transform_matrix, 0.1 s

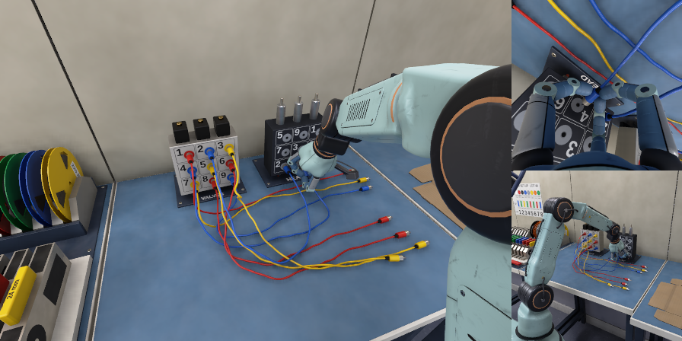R 554 -114 40, 45 1 -89, -21 97 -10, 9, tips 0 -15 134, 9 8 131, -6 9 131. Base. Head -18 38. Camera 76 183 488, 75 -24 -62, -31 -95 0
matrix: -0.869 -0.212 0.447 0.554 -0.234 0.972 0.006 -0.114 -0.436 -0.100 -0.894 0.040; gripper: 0.009; thumb: 0.000 -0.015 0.134; index: 0.009 0.008 0.131; middle: -0.006 0.009 0.131
base: 0.000 0.000 0.000
head: -0.314 0.664

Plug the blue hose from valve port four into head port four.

matrix: -0.861 -0.228 0.455 0.558 -0.251 0.968 0.011 -0.116 -0.443 -0.104 -0.891 0.040; gripper: 0.000; thumb: 0.000 -0.007 0.130; index: 0.006 0.004 0.129; middle: -0.004 0.002 0.128
